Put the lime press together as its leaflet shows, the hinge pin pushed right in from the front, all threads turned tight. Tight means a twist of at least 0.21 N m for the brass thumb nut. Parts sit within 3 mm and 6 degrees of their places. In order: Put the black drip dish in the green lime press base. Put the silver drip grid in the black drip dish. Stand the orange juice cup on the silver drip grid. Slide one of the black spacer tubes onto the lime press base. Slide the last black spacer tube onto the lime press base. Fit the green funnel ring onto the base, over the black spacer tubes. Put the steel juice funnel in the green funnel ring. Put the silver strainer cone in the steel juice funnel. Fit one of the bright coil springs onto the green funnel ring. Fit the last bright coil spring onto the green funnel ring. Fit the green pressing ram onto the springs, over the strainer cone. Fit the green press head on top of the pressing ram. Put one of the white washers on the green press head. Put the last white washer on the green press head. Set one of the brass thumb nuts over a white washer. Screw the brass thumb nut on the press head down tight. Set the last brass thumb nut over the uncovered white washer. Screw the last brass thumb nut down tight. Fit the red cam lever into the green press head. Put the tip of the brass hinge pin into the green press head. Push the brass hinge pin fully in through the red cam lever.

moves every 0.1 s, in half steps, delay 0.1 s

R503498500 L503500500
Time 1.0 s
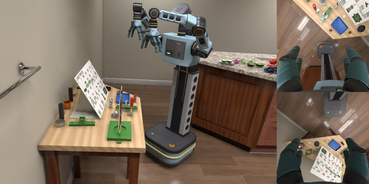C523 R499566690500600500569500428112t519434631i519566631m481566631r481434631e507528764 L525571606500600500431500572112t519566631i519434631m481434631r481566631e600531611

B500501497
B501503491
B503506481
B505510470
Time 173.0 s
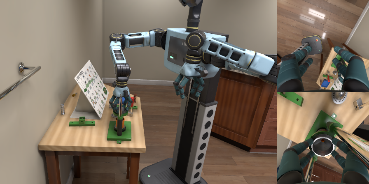C523 R484636513500600500582500557044t518470630i519530631m481530631r481470631e472560586 L556585457501600500406501465054t518535631i519465631m481464631r481535631e625550432

hold
hold
R501500501t500507499i501489498m501490498r501510498
Rt500503499i500495499m500496499r500504499
Rt500499500i500501500m500501500r500499500
Rt500497500i500503500m500503500r500497500
Rt500496500i500504500m500504500r500496500
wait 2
Ri500502500m500502500r500498500
Rt500499501m500502500
hold
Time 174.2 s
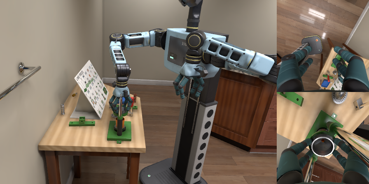C523 R484637513500600500582500557055t519465631i519535631m481535631r481465631e472560586 L556585457501600500406501465054t518535631i519465631m481464631r481535631e625550432

Rr500499500
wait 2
R501482504
R501462504
R500430503
R501404501
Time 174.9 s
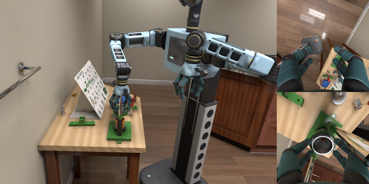C523 R484634513500600499582500557055t519464631i519535631m481535631r481464631e471559586 L556585457501600500406501465054t518535631i519465631m481464631r481535631e625550432

R501384501
R501374501
R500376503
R500384506503502500500t500505500i500495500m500495500r500505500
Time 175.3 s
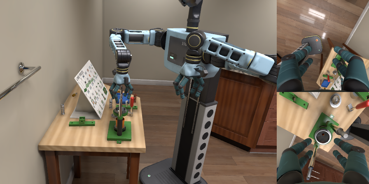C523 R484616513500600499582501557055t519464631i519535631m481536631r481464631e471552588 L556585457501600500406501465054t518535631i519465631m481464631r481535631e625550432

R498404515
R496426528501504499500t500505500r500505500
R492456548501504499500t500504500i500496500m500495500r500505500
R487484569501506499500i500495500m500495500r500505500
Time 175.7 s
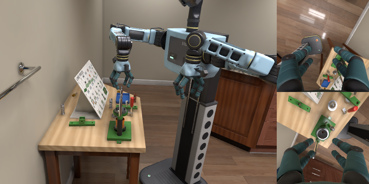C523 R483602515500600500583500556046t519469631i519531631m481531631r481469631e471546590 L556585457501600500406501465054t518535631i519465631m481464631r481535631e625550432

R482512593501508499500i500498500m500498500r500502500
R477536611501508499500t500504499i500494499m500495499r500506499
R477558619501510499500t500501500i500500501m500500501r500500501e512520617
R477574619500510500500r500499500
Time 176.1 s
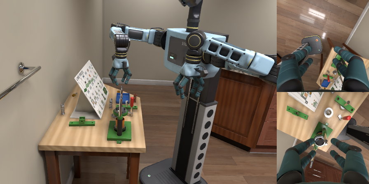C523 R480603528500600500585500553037t519473631i519526630m481527630r481474631e471546602 L556585457501600500406501465054t518535631i519465631m481464631r481535631e625550432

R480590611501510499500i500502501m500502501
R483602600501510499500t500499500i500501500r500499500
R485614584503510500500
R487624572501510501500
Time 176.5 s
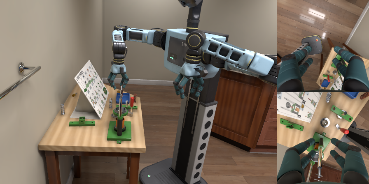C523 R477617545501600500588499548040t519472631i519528631m481528631r481472631e474551620 L556585457501600500406501465054t518535631i519465631m481464631r481535631e625550432

R491632558501510501500
R492634548500510500500
R496628537500510500500e506536503
R498618527499508501500
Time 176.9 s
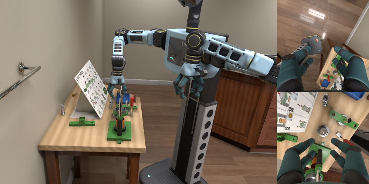C523 R475638554501600501590499543040t519472631i519528631m481528631r481472631e477558626 L556585457501600500406501465054t518535631i519465631m481464631r481535631e625550432

R499600517500506503500
R501582510
R503556503
R501536501
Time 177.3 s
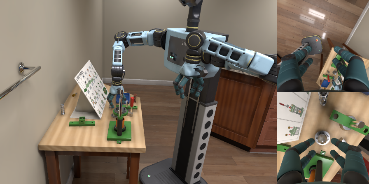C523 R474654557500600501591499541040t519472631i519528631m481528631r481472631e477563625 L556585457501600500406501465054t518535631i519465631m481464631r481535631e625550432

R503518500
hold
hold
hold
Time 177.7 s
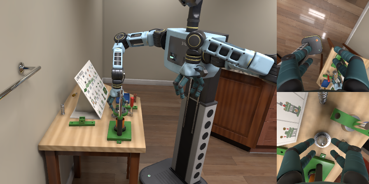C523 R475657557500600501591500540040t519472631i519528631m481528631r481472631e477565624 L556585457501600500406501465054t518535631i519465631m481464631r481535631e625550432

hold
hold
hold
R500500500
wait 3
R503522497
R502544496497500500500
R502558496
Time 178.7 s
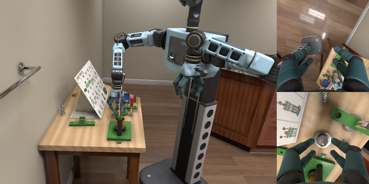C523 R474658556500600501592500540040t519472631i519528631m481528631r481472631e477565623 L556585457501600500406501465054t518535631i519465631m481464631r481535631e625550432

R500558497
R501540501
R503522500
R503508503500500500500
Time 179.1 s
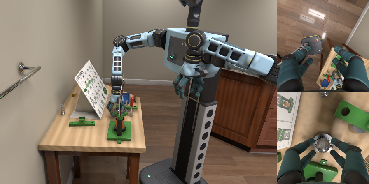C523 R474667556500600500591500540040t519472631i519528631m481528631r481472631e476569620 L556585457501600500406501465054t518535631i519465631m481464631r481535631e625550432

Rt500506500i500494500m500493500r500506500
Rt500512500i500488500m500487500r500512500
Rt500512500i500488500m500487500r500512500
Rt500501500i500497499m500496499r500503499
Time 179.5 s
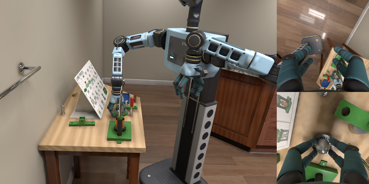C523 R475667556500600500591500540025t519480631i519521631m481520632r481479631e477570620 L556585457501600500406501465054t518535631i519465631m481464631r481535631e625550432

Rt500504498i500492497m500492497r500507497
Rt500508497i500488496m500487495r500511496
Rt500508498i500490497m500490497r500510497
Rm500491497
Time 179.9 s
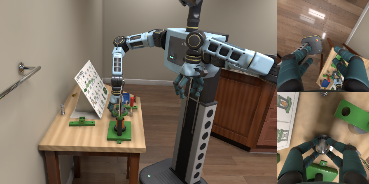C523 R474668556500600500591500540017t519483630i519516630m481515630r481484630e477570620 L556585457501600500406501465054t518535631i519465631m481464631r481535631e625550432

hold
hold
R501482501
R500462500
R497428494500498500500e497466514
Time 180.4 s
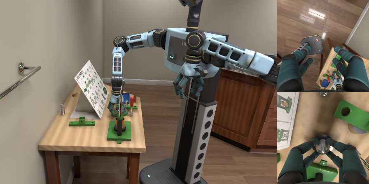C523 R474666556500600500591500540017t519483630i519516630m481516631r481484630e477570620 L556585457501600500406501465054t518535631i519465631m481464631r481535631e625550432

R493400487500496500500e495456515
R486378473500494500500t500507498i500490497m500489496r500510497e493450510
R480368464500492500500t500508497i500488496m500488495r500511496e492454500
R475364452500492500500t500509496i500486494m500486494r500513495e488454487
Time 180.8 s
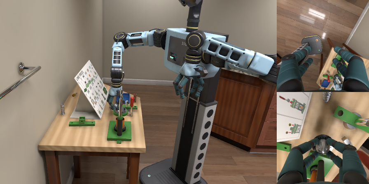C523 R473652553500600499591500542017t519484630i519517630m481515631r481484630e476564622 L556585457501600500406501465054t518535631i519465631m481464631r481535631e625550432

R471364448500492500500e485452475
R470364444501492499500t499508497i500486495
R470366441501492499500i500487495m500487495
R471366437501490499500
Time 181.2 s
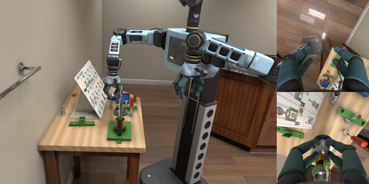C523 R468631545500600499589501546016t519484630i519516630m481515630r481485630e474557620 L556585457501600500406501465054t518535631i519465631m481464631r481535631e625550432

R474368434500490500500
R486374431500492500500
R497382429500492500500
R516400428500494500500
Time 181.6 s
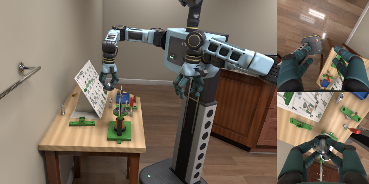C523 R464611535500600500587500550016t519484630i519516630m481515630r481485630e472550612 L556585457501600500406501465054t518535631i519465631m481464631r481535631e625550432

R534420431500494500500
R557446431500494500500
R572466431499494501500
R579490435499494501500e501486431
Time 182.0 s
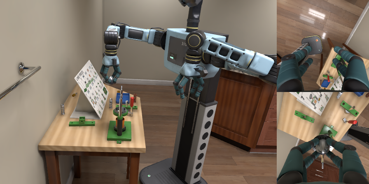C523 R470599524500600500585500553016t519484630i519516630m481515630r481485630e471545602 L556585457501600500406501465054t518535631i519465631m481464631r481535631e625550432

R577510442499494501500
R565534456500494500500
R551556469500494500500
R532584481
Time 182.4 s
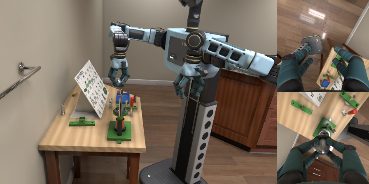C523 R481600514499600500583500556016t519484630i519516630m481515630r481485630e471543591 L556585457501600500406501465054t518535631i519465631m481464631r481535631e625550432

R517604492
R509612498
R504608502
R501594504
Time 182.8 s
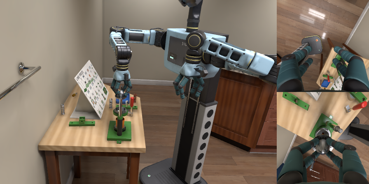C523 R484616512500600501582500557016t519484630i519516630m481515630r481485630e471550587 L556585457501600500406501465054t518535631i519465631m481464631r481535631e625550432

R501578504
R501552504
hold
hold
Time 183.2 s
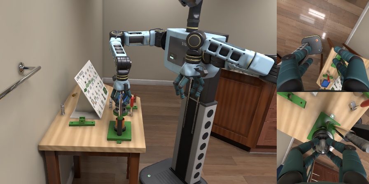C523 R484628512500600501582500557016t519484630i519516630m481515630r481485630e471556586 L556585457501600500406501465054t518535631i519465631m481464631r481535631e625550432

hold
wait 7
R500502503
R501506504
R501510504
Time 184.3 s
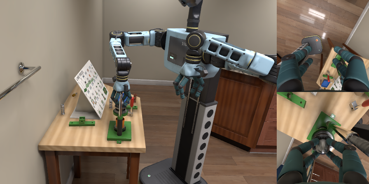C523 R484629512499600500582500557016t519484630i519516630m481515630r481485630e471556586 L556585457501600500406501465054t518535631i519465631m481464631r481535631e625550432

R501512504
R501512504
R500512503
R500512503
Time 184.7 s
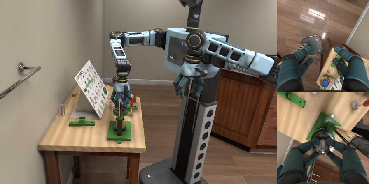C523 R484630513500600500582500557016t519484630i519516630m481515630r481485630e471557586 L556585457501600500406501465054t518535631i519465631m481464631r481535631e625550432

R500512503
R501512501
R503512503
hold
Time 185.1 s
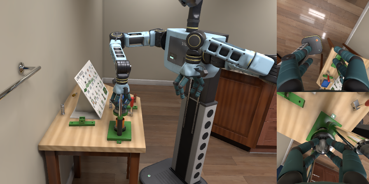C523 R484632513500600500582500557016t519484630i519516630m481515630r481485630e471558586 L556585457501600500406501465054t518535631i519465631m481464631r481535631e625550432

hold
R500498503
hold
hold
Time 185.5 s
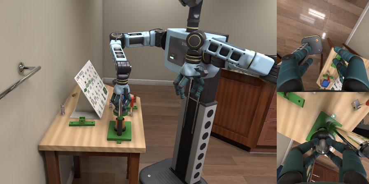C523 R484633513499600500582500557016t519484630i519516630m481515630r481485630e471559586 L556585457501600500406501465054t518535631i519465631m481464631r481535631e625550432

hold
Ri501487495m501487495r501512495
Ri501487495m501487495r501512495
Rt500505498i501492497m501492497r501508497
Rt500501500i500499500m500499500r500501500
Rt500498500i500502500m500502500r500498500
Rt500496500i500504500m500504500r500496500
Rt500494500i500506500m500507500r500494500
Rt499493500i500507500m500508500r500493500
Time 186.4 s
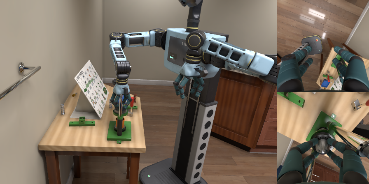C523 R484633513499600500582500557023t519481630i519519630m481518631r481481630e471559586 L556585457501600500406501465054t518535631i519465631m481464631r481535631e625550432

Rt499496501i500505501r500495501
R503500503m500503501
Ri500501500m500501500
hold
hold
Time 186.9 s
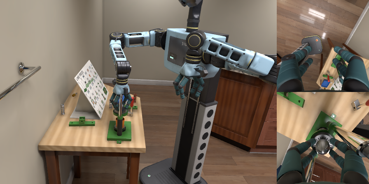C523 R484633513499600500582500557034t518475631i519525631m481525631r481475631e471559586 L556585457501600500406501465054t518535631i519465631m481464631r481535631e625550432

hold
hold
R500500503
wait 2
R501484504
R501464504
R500430503
R500402503
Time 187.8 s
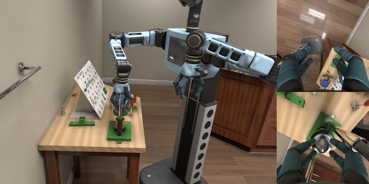C523 R484630513499600500582500557034t518475631i519525631m481525631r481475631e471558586 L556585457501600500406501465054t518535631i519465631m481464631r481535631e625550432

R500382503
R500374503t500496500i500503500m500503500r500497500
R500378506501502499500
R498390510r500497500
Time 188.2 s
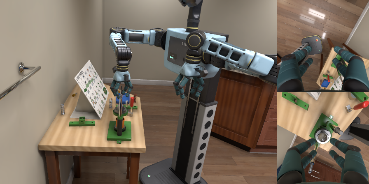C523 R484613513499600500582501557037t518473631i519526631m481526631r481474631e471551588 L556585457501600500406501465054t518535631i519465631m481464631r481535631e625550432

R493410522501506499500
R489430538501508499500
R482458563501514499500
R475480585500516500500
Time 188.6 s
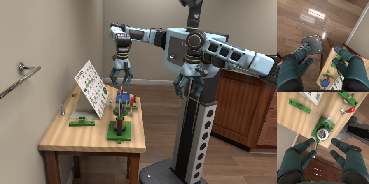C523 R483599516500600500584500554040t518472631i519528631m481528631r481472631e471545591 L556585457501600500406501465054t518535631i519465631m481464631r481535631e625550432

R467506609500520500500
R464524623500520500500
R461540631501522499500e522518630
R461548634501524499500
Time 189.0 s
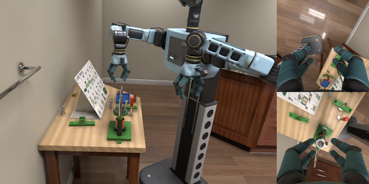C523 R478599532500600499589501545040t518472631i519528631m481528631r481472631e471545606 L556585457501600500406501465054t518535631i519465631m481464631r481535631e625550432

R462554633501524499500
R464560632501524499500
R464564629501524499500
R464570626501524499500
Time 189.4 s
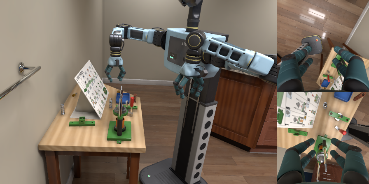C523 R471608552500600499594500534040t518472631i519528631m481528631r481472631e477549627 L556585457501600500406501465054t518535631i519465631m481464631r481535631e625550432

R466578619503524500500
R467586612501524501500
R473600598501522501500
R478610583501522501500
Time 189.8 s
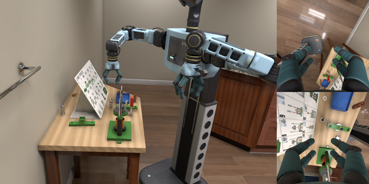C523 R465620571501600499598499521040t518472631i519528631m481528631r481472631e487553642 L556585457501600500406501465054t518535631i519465631m481464631r481535631e625550432

R485614560501522501500
R491612541501520501500
R496598522501514501500
R500580511
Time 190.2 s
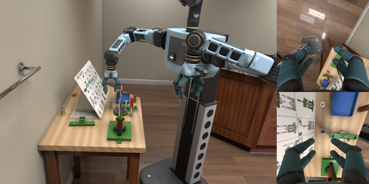C523 R463638580501600500600499510040t518472631i519528631m481528631r481472631e491556646 L556585457501600500406501465054t518535631i519465631m481464631r481535631e625550432

R501556504
R503536500499502501500
R503520500
hold
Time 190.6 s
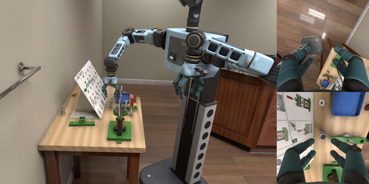C523 R463647581501600500600499507040t518472631i519528631m481528631r481472631e489558644 L556585457501600500406501465054t518535631i519465631m481464631r481535631e625550432

hold
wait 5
R501498499
hold
hold
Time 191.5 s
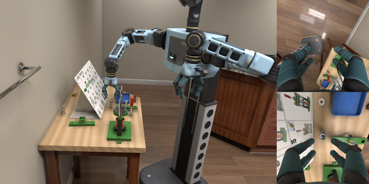C523 R463648581500600500600500507040t518472631i519528631m481528631r481472631e489558644 L556585457501600500406501465054t518535631i519465631m481464631r481535631e625550432

hold
hold
R503522500501500501500
R503542497e481504479
R503556497e478510474
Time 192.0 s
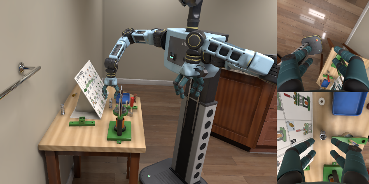C523 R463649581500600500600500507040t518472631i519528631m481528631r481472631e489559644 L556585457501600500406501465054t518535631i519465631m481464631r481535631e625550432

R501554499
R503538500
hold
R501506501
